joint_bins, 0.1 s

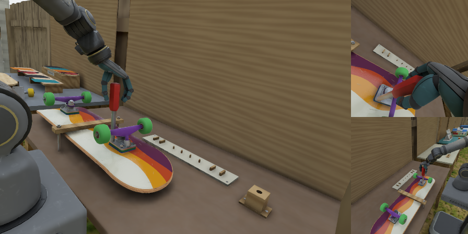R joints 1 -18 35 127 -25 47 66, 368 152 235, -2 0 -100, 95 -30 -2, 39, tips 12 13 105, 18 65 105, 3 65 106. Torso joints 584. Base. Camera 33 -398 377, 72 64 -28, 68 -72 14

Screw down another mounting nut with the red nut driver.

101 128 92 132 154 117 63 123 128 128 128 128 128 128 128 128 127 128 128 128 128
